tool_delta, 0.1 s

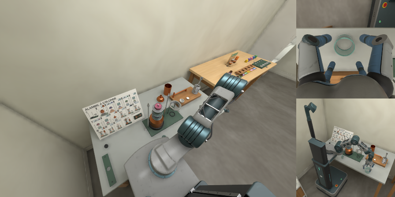R 534 742 499, -1 100 -1, -97 -1 25, 112, tips 0 -66 157, 65 0 157, 0 65 158, -65 0 157. Base. Camera 837, 0 75 67, 100 0 0

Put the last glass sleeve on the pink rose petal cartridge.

R499498504501499500501t500500500i500500500m500501499r500500500 B500500500
